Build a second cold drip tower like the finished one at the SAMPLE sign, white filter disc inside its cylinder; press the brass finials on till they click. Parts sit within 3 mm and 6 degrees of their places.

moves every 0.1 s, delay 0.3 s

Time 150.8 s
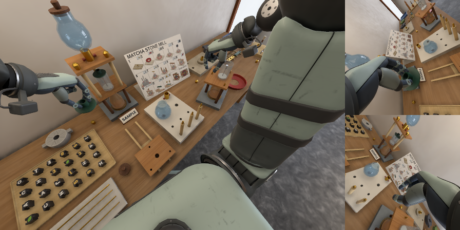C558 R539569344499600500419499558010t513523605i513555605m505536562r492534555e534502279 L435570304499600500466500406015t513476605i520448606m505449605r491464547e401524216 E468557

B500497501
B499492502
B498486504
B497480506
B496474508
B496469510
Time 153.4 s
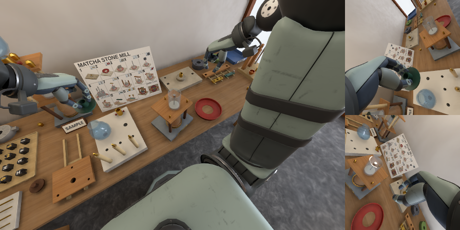C558 R539569344499600500419499558010t513523605i513555605m505536562r492534555e537502281 L435570304499600500466500406015t513476605i520448606m505449605r491464547e404524217 E468557

B492442518
B493445517
B493449516
Lt500488497m500504499 B494453515
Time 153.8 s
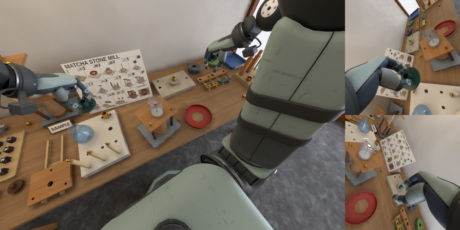C558 R539569344499600500419499558010t513523605i513555605m505536562r492534555e536502280 L435570304499600500466500406015t513476605i520448606m505449605r491464547e404524216 E468557

B495458513
B495463511
B495469510
B496474509
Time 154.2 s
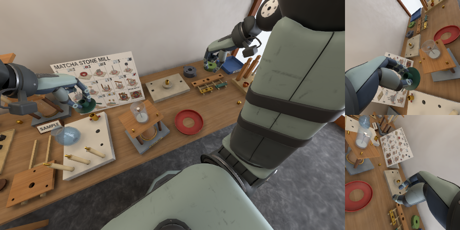C558 R539569344499600500419499558010t513523605i513555605m505536562r492534555e535502280 L435570304499600500466500406015t513476605i520448606m505449605r491464547e402524216 E468557

B497479507
B498485504
B499491503
hold
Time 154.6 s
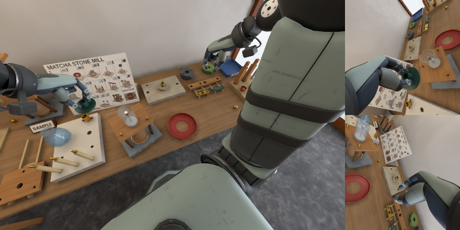C558 R538569344499600500419499558010t513523605i513555605m505536562r492534555e534502279 L435570304499600500466500406015t513476605i520448606m506448606r491464547e401524216 E468557

hold
hold
hold
hold
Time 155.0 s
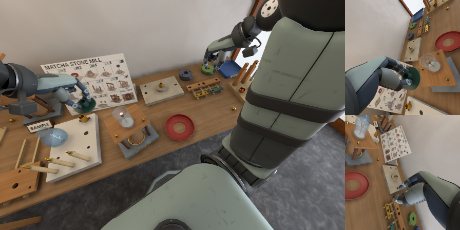C558 R538569344499600500419499558010t513523605i513555605m505536562r492534555e533502278 L434570304499600500466500406015t513476605i520448606m506448606r491464547e400524216 E468557

hold
hold
hold
hold
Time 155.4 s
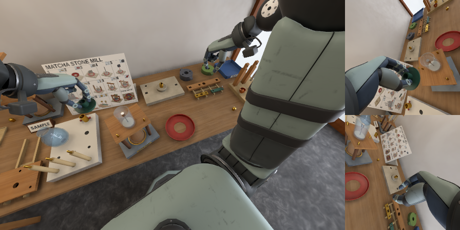C558 R539568344499600501419499558010t513523605i513555605m505536562r492534555e534502279 L435570304499600500466500406015t513476605i520448606m506448606r491464547e401524216 E468557

R494499500500498500500 L506501501
R487499502500495500500 L513503503500501499500t502488497m499505498
R481500505500491500500 L521505505
R478500506500488500500 L527508507499502498500
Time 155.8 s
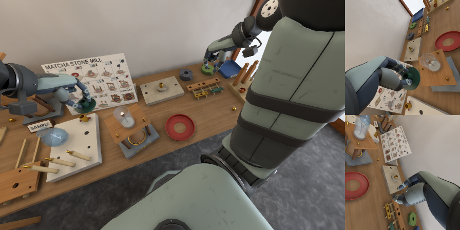C558 R539569344499600500419499558010t513523605i513555605m505536562r492534555e534502279 L435570304499600500466500406015t513476605i520448606m506448606r491464547e401524216 E468557

R476500506500485500500e505502511 L531512509499503498500
R475500506500483500500e510502511 L531515509499502498500
R475500506500483500500e510503514 L525517507500502498500
R475499505500483500500e510504515 L517517504
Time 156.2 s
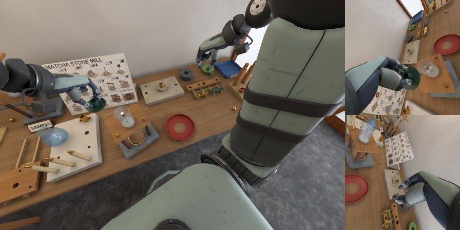C558 R531568346499600500412499548010t513523605i513555605m505536562r492534555e534503282 L443572306501600500464500407015t513476605i520448606m505449605r491464547e403523221 E468557

R475499505501482500500e512504517 L508514501
R475499506501482501500e513506519 L502511499
R475500506500483501500e513508521
R474500506500483500500e513509522
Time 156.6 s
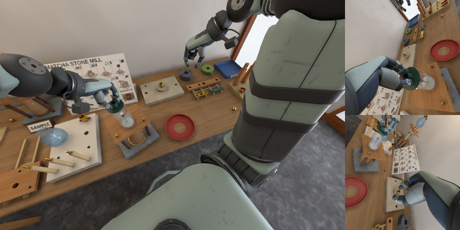C558 R519568350500600500402500521010t513523605i513555605m505536562r492534555e539504288 L454580310503600499461500408015t513476605i520448606m505449605r491464547e405524229 E468557

R474499506500483500500e510511524 L500499499
R475498506500484500500e506514525
R476499505500487500500e504514523
R479499504500490500500e503513520 Li498508497
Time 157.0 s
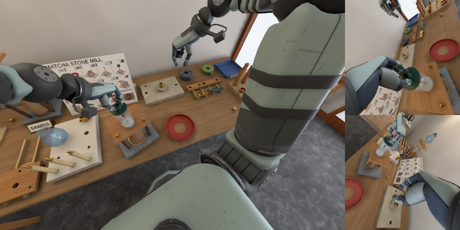C558 R509569352499600500400499498010t513523605i513555605m505536562r492534555e543506295 L454582310503600499462500408015t513476605i520448606m505449605r491464547e405524229 E468557

R483499503500493500500e501511516
R488499501501495501500e499509512
R494499500
R498499499
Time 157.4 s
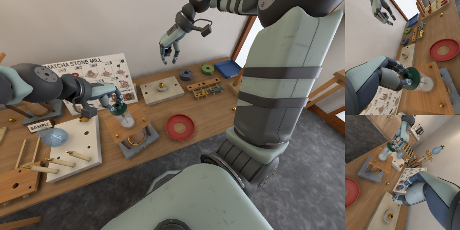C558 R499569355500600499402500478010t513523605i513555605m505536562r492534555e545512304 L454583310503600499462500408015t513476605i520448606m505449605r491464547e405524229 E468557

hold
hold
hold
hold
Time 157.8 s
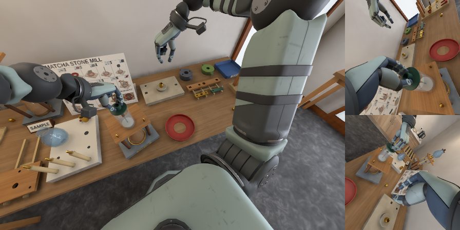C558 R496568356499600500403499474010t513523605i513555605m505536562r492534555e545514306 L454582309503600499462500408015t513476605i520448605m505449605r491464547e405524229 E468557

R499500498
R499500497
hold
R500499498 Lt500488496
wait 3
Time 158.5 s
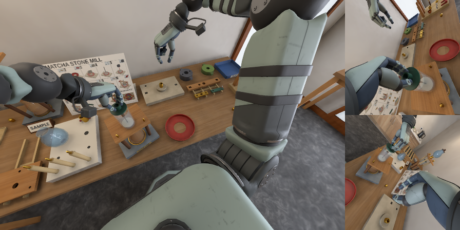C558 R495568356499600500403499474010t513523605i513555605m505536562r492534555e545513306 L454582310503600499462500408015t513476605i520448605m505449605r491464547e405524229 E468557

hold
hold
hold
hold
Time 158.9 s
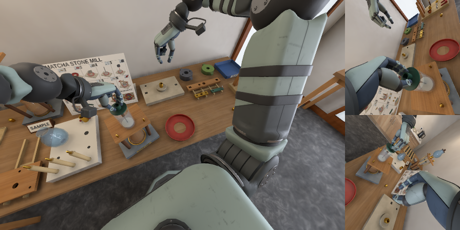C558 R495568356499600500403499474010t513523605i513555605m505536562r492534555e545513306 L454582310503600499462500408015t512476604i520448605m505449605r491464547e405524229 E468557

L501502498
L501505498501500500500
L500507498
L500506499501500500500
L500506499
L500506499
L500506498
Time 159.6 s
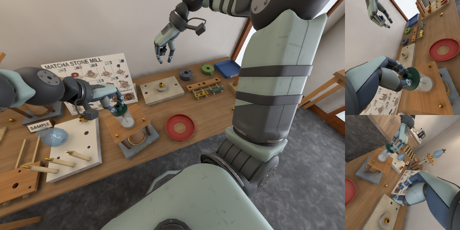C558 R495568356499600500403499474010t513523605i513555605m505536562r492534555e545513306 L454584309503600500462501408015t512476604i520448605m505449605r491464547e404525229 E468557

L500505498
L500503498
hold
hold
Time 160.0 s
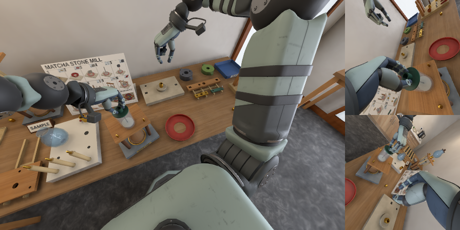C558 R495568356499600500403499474010t513523605i513555605m505536562r492534555e545513306 L454587309503600500462501408015t512476604i520448605m505449605r491464547e403526230 E468557

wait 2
Lt500494499i500504499m500502499
L500500499t500499500i500500501m500501500
Lt500501500i500499500m500499500
L500499498
L501493498t500501500i500499499m500499500
L500486498i500499500m500498500
R500499498 L498481497500499500500t500505500i500494500m500494500
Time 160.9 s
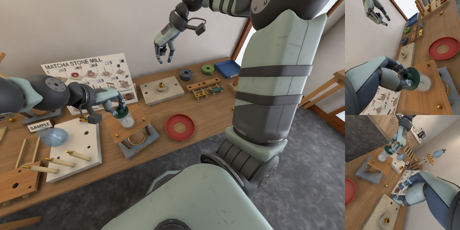C558 R495568356499600500403499474010t513523605i513555605m505536562r492534555e545513306 L454588309503600500462501408017t512478605i520447606m504448605r491464547e403526230 E468557

L494479495500498500500t500508500i500491500m500490500r500501504
L485483489500497500500i500491500m500490500r500503505
L474489483500496501500t500504500i500494500r500502506
R499499498500500499500 L464499478500494501500m501497500r500501505e483510473
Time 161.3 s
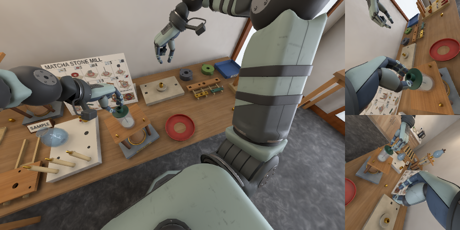C558 R495568356499600500403499474010t513523605i513555605m505536562r492534555e545513306 L453581308503600500463501407027t512482605i520442605m505442605r491464547e404524227 E468557

L460508475500493500500e479516471
R499500498500500500500 L460516474500493500500r500500502e480519471
R500500499 L461520475500493501500e482521471
L463524476499493501500r500500501
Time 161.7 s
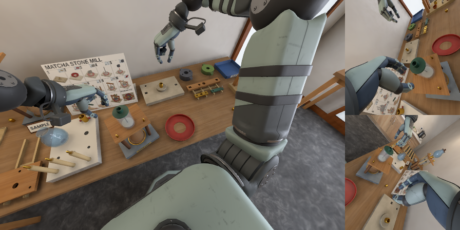C558 R495568356500600500403500474010t513523605i513555605m505536562r492534555e544513306 L441579302502600500469501405037t512486605i520436606m505436606r491466554e400525219 E468557

L465527477499493501500
L466528478500493501500
L466528478500492501500
L466527478499492501500
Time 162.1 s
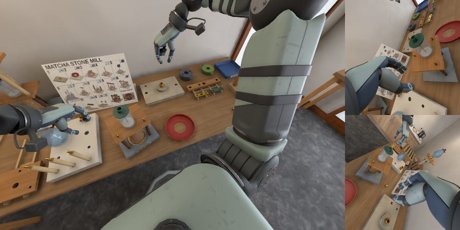C558 R495569356499600500403499474010t513523605i513555605m505536562r492534555e545514307 L425588292502600500480500402037t512486605i520436606m505436605r491466555e392534206 E468557

L469524479499493501500
L474520482500495501500
L479515485500497501500
L485510489500498501500
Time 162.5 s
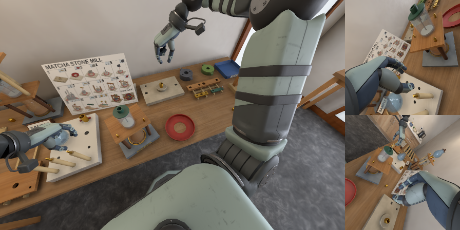C558 R495568356499600500403499474010t513523605i513555605m505536562r492534555e545514307 L408601281501600500492500400037t512486605i520436606m505436605r491466556e387548192 E468557

L490506493
L496503497
hold
hold
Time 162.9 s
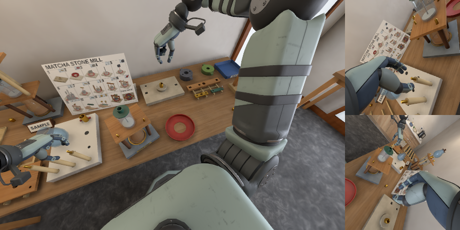C558 R495568356499600500403499474010t513523605i513555605m505536562r492534555e545514307 L401606277500600500495500400037t512486605i520436606m505436605r491466556e387554187 E468557

hold
L501499499
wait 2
L501506500500499500500
L501514501
L501521500
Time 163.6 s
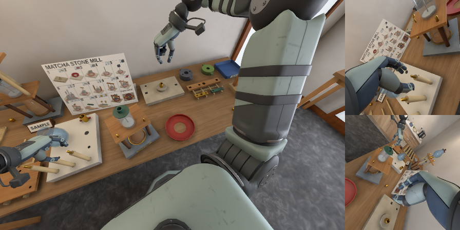C558 R495569356499600500403499474010t513523605i513555605m505536562r492534555e545514307 L401607276500600500495500400037t512486605i520436606m505436605r491466556e387555186 E468557

L500525499
L500525499
L501521499
L501515499500500500500
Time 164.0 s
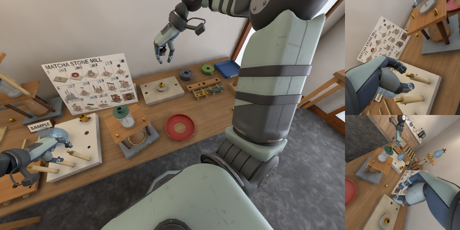C558 R495569356499600500403499474010t513523605i513555605m505536562r492534555e545514307 L401614277500600499496499400037t512486605i520436606m505436605r491466556e386557186 E468557

L501510499
L501505499
hold
hold
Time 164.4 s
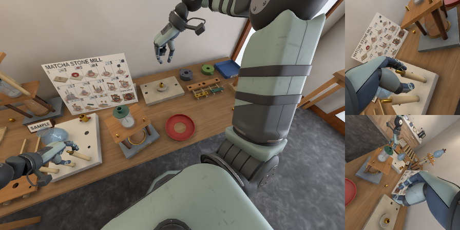C558 R495568356499600500403499474010t513523605i513555605m505536562r492534555e545514307 L401622277500600499496499400037t512486605i520436606m506436606r491466556e385560187 E468557

hold
hold
hold
L501499500
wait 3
Lt501493500i498502500m498503500
Lt500494500
Lt500494500
Lt500494500i499502500m499503500
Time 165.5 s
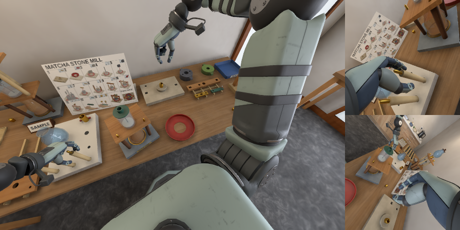C558 R495569356499600500403499474010t513523605i513555605m505536562r492534555e545514307 L401623277500600499496499400037t512486605i520436606m505436605r491466556e385560187 E468557

Lt501494500i500502500
Lt501494500i500502500m500503500
Lt501494500i500503500m500503500
Lt501494499m500503500
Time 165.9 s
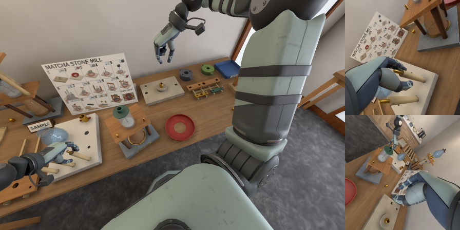C558 R495568356499600500403499474010t513523605i513555605m505536562r492534555e545514307 L401623277500600499496499400026t513478605i518439605m503440605r491466556e385560187 E468557

Lt501493499i500503500m500503500
Lt501493499i500503500m500503500
Lt501494499
Lt500493499
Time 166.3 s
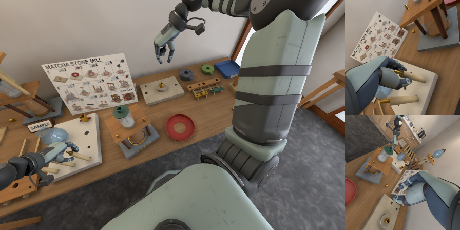C558 R495568356499600500403499474010t513523605i513555605m505536562r492534555e545514307 L401623277500600499496499400016t514471604i518442606m503443605r491466556e385560187 E468557

L501498499t500492498i499504500
L501491499t499490497m500502499
L501484500t499490497
L501478500
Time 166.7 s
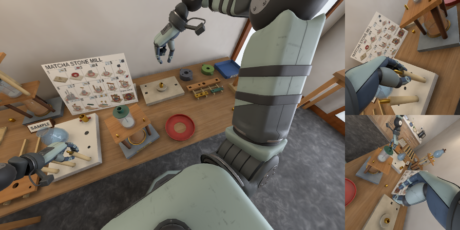C558 R495568356499600500403499474010t513523605i513555605m505536562r492534555e545514307 L401623277500600499496499400012t514468604i518441606m503445606r491466556e385560187 E468557

L502475499m501504499
L505472500500502500500
L510469501500504500500
L519464503500506500500e502484508
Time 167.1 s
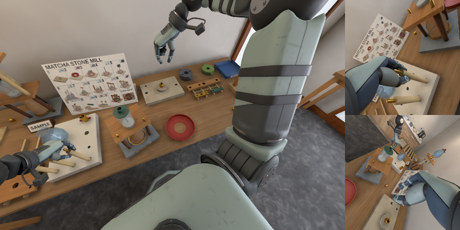C558 R495569356499600500403499474010t513523605i513555605m505536562r492534555e545514307 L401617277500600500496500400011t513466604i517440607m503444606r491466556e386558186 E468557

L529461504500507500500
L537461505500507500500
L540461505500507500500
L542463505500508500500
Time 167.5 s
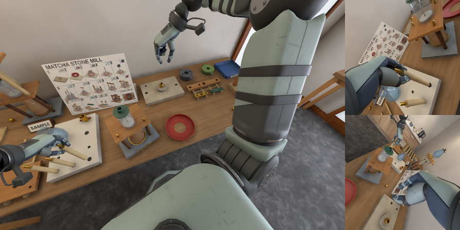C558 R495568356499600500403499474010t513523605i513555605m505536562r492534555e545514307 L406602278500600500489500401011t513466604i518440607m504444606r491466556e387550189 E468557

L543465506501508499500
L544467506501508499500
L545468507501509499500
L545470509501510500500
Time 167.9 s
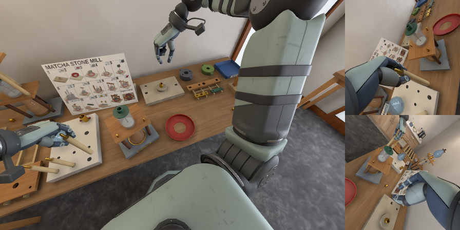C558 R495569356499600500403499474010t513523605i513555605m505536562r492534555e545514307 L421588280500600500480500402011t513466604i518440607m504444606r491466556e390540193 E468557

L546472511500510500500
L546474514500510500500e518478528
L545476519501511499500
L543481525501512499500
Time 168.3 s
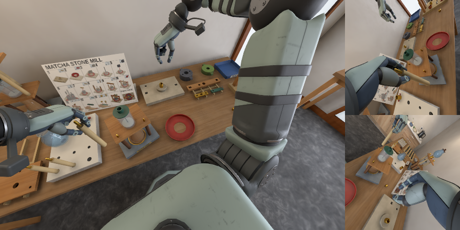C558 R495569356499600500403499474010t513523605i513555605m505536562r492534555e545514307 L442573284500600501465501406011t513466604i518440607m504444606r491466556e399525203 E468557

L539486531501513499500
L531495537501514500500
L521503541501513500500
L511513535501511499500
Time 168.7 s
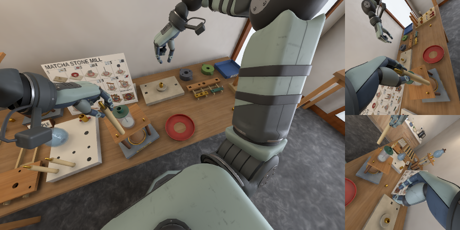C558 R495568356499600500403499474010t513523605i513555605m505536562r492534555e545514307 L459565292501600501452501412011t513466604i518440607m504444606r491466556e406519213 E468557

L504519524501508499500
L500518511501505500500
L499513501501502500500
L500506498
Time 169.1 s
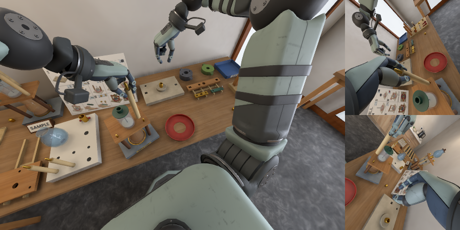C558 R495568356499600500403499474010t513523605i513555605m505536562r492534555e544514306 L469566308502600501436502423011t513466604i518440607m504444606r491466556e413517230 E468557

L500502498
hold
hold
hold
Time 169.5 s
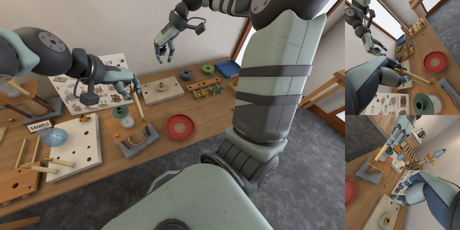C558 R495568356499600500403499474010t513523605i513555605m505536562r492534555e545513306 L470572312502600502433503426011t513466604i518440607m504444606r491466556e412520234 E468557

hold
hold
hold
L499499498
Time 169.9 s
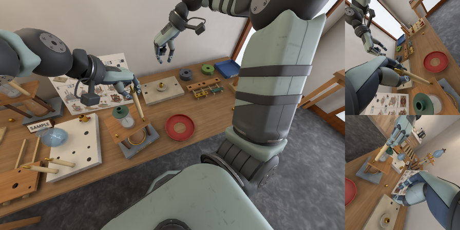C558 R495568356499600500403499474010t513523605i513555605m505536562r492534555e545514306 L470572312502600502433503426011t513466604i518440607m504444606r491466556e412520234 E468557

hold
L499500498
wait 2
L500499498
hold
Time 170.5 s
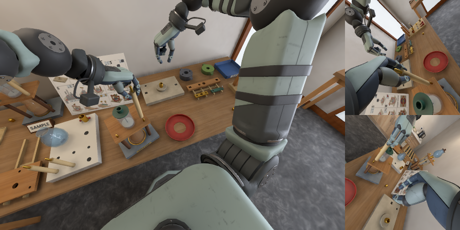C558 R495568356499600500403499474010t513523605i513555605m505536562r492534555e545514306 L469572312502600502433503426011t513466604i518440607m504444606r491466556e412520234 E468557

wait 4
L500501498500501499500
L500503498500501498500
L499505498500501497500
L499505498
L500506498500500499500
L501507498
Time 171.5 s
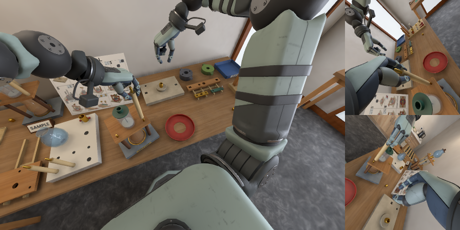C558 R495568356499600500403499474010t513523605i513555605m505536562r492534555e545514306 L469573311503600502432503426011t513466604i518440607m504444606r491466556e411520234 E468557

L500507498
L500505499
L500503499
hold
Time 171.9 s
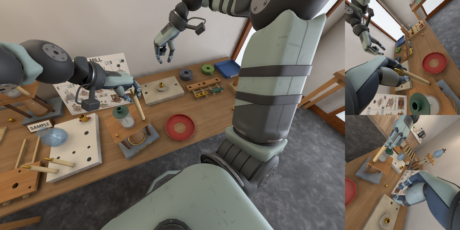C558 R495568356499600500403499474010t513523605i513555605m505536562r492534555e545514306 L470576311506600501432505427011t513466604i518440607m504444606r491466556e410522234 E468557

hold
hold
L500502498
L500506498e496506505
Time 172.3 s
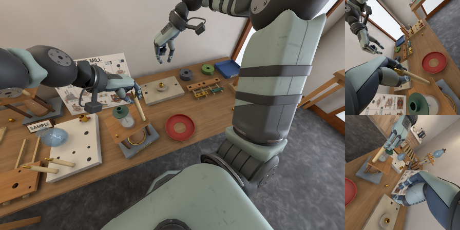C558 R495568356499600500403499474010t513523605i513555605m505536562r492534555e545514306 L470577311505600501432505427011t513466604i518440607m504444606r491466556e409523235 E468557

L500508499e496506506
L500507499
hold
hold
hold
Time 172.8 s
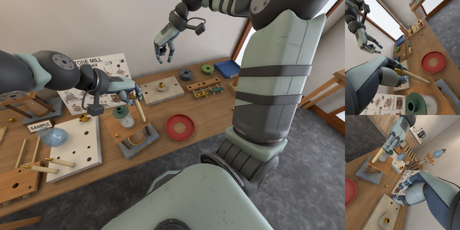C558 R495569356499600500403499474010t513523605i513555605m505536562r492534555e544514306 L470580311506600501432505427011t513466604i518440607m504444606r491466556e408524236 E468557

hold
hold
Lt499499500i500503500m500501500
L499500499t500501500i500501500m500501500
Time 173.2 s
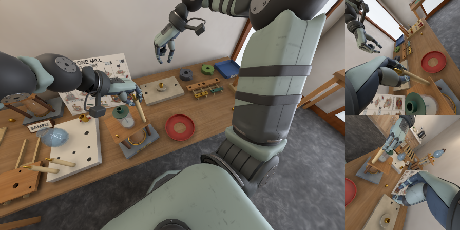C558 R495569356499600500403499474010t513523605i513555605m505536562r492534555e544514306 L470581311506600502432505427011t513466604i518440607m504444606r491466556e408525236 E468557

Li500499500m500499500
hold
Lt500500499i500498500m500498500
L501498498t500501500m500498500
L501492498t500506500i499495499m500495500
L500484498t500513500i501495499m501493499
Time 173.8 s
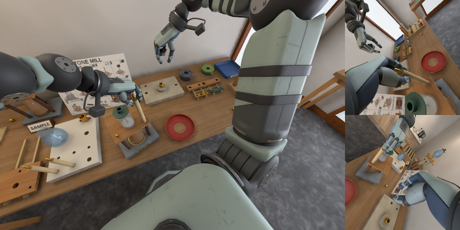C558 R495569356499600500403499474010t513523605i513555605m505536562r492534555e544514306 L469581311506600501432505427014t513467605i518439607m504443606r491466556e408525236 E468557

L500477498t500516500i501494499m501491499
L500472498t500515500i502495499m501491499
L500471498500499500500i501497499m501495500
L497473497500498500500i501500500m501499500
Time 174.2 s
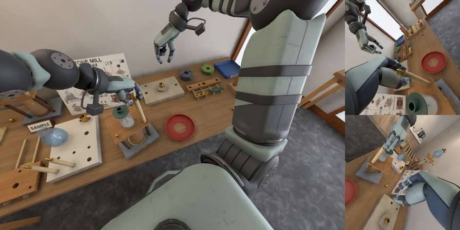C558 R495569356499600500403499474010t513523605i513555605m505536562r492534555e545514306 L469576311505600501432505427026t512475604i518434606m504438606r491466556e409522234 E468557

L488478493500495500500i501502500
L478484488499492500500i501503500m500502500
L466495482499490500500m500503500
L458504478500489501500i500502500m500502500
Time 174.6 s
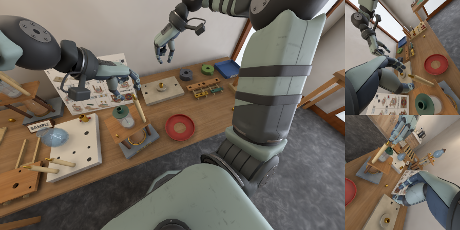C558 R495569356499600500403499474010t513523605i513555605m505536562r492534555e544514306 L469566311505600501433505426043t512486604i519431605m505431605r491466556e411519232 E468557

L455511476500488501500e477513470
L455516477499488501500
L456521478499488501500
L457523479499488501500
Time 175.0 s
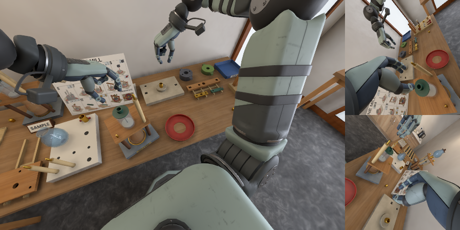C558 R495569356499600500403499474010t513523605i513555605m505536562r492534555e544514306 L453564303504600502446504416041t512487604i520434605m505434605r491466556e404521218 E468557

L458525479500488501500
L459526480500488501500
L460527480499488501500
L461528480499487501500
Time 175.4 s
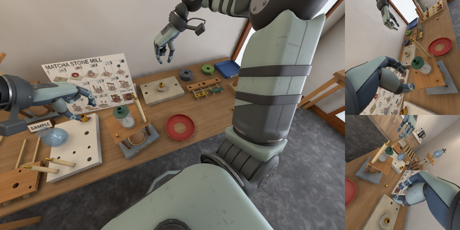C558 R495569356499600500403499474010t513523605i513555605m505536562r492534555e545514307 L437572295503600501460503408040t512487604i520434605m505434605r491466556e398527208 E468557

L461529481499487501500
L461530481499487501500
L461530480499487501500e491530481
L462528480499487501500
